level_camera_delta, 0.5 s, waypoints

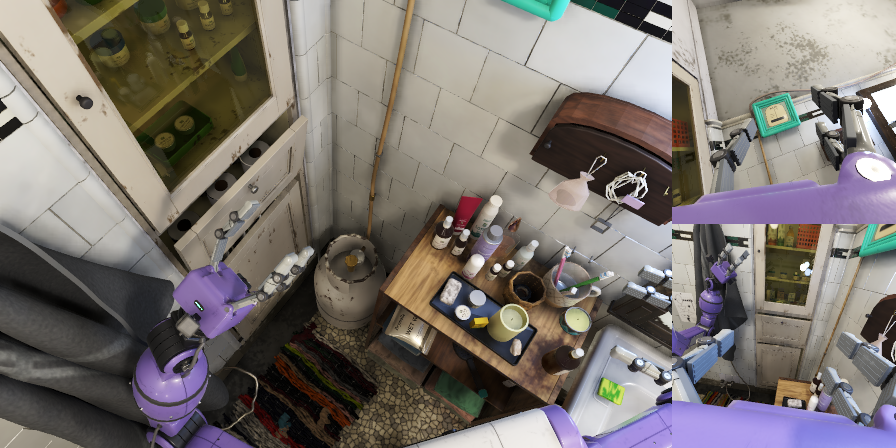R 449 695 200, -85 12 52, 53 11 84, 128. L -90 566 273, 64 -60 48, 69 17 -71, 85. Camera 1224, 0 89 46, 100 0 0

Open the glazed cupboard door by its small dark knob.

R501500500501499500500 L454476542521502463489
